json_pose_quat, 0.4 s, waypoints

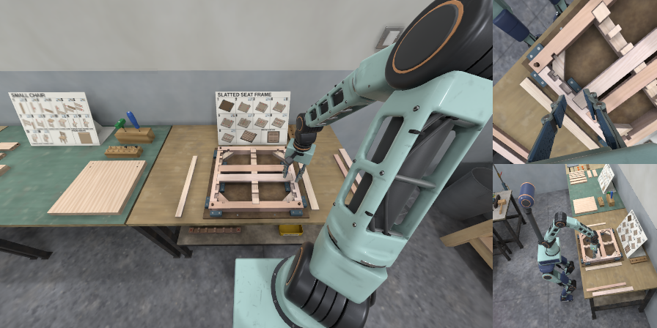R 444 -68 100, 0 0 -100, 44 90 0, 42. Base. Head 0 49. Camera -2 135 687, 66 0 -75, 0 -100 0
{"arm": {"position": [0.444, -0.068, 0.100], "rotation": [0.003, 0.227, 0.974, -0.002], "gripper": 0.042}, "base": [0.000, 0.000, 0.000], "head": [-0.001, 0.851]}

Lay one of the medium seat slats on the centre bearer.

{"arm": {"position": [0.433, -0.149, 0.089], "rotation": [0.004, 0.039, 0.999, -0.003]}, "head": [-0.001, 0.849]}
